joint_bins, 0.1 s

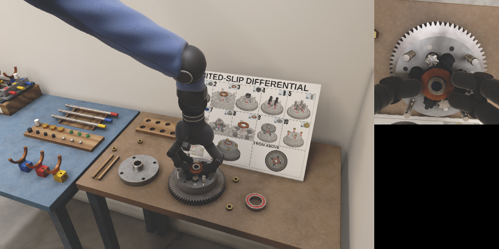R joints 120 11 119 106 48 19 98, 559 -738 872, 0 -1 -100, 57 82 0, 35, tips 0 -31 159, 15 28 160, -15 26 160. Torso joints 618. Base. Camera -131 -587 1524, 81 -15 -57, -22 -97 -6

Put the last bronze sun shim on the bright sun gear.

128 128 128 128 128 128 128 34 128 128 128 128 128 128 128 128 128 128 128 128 128
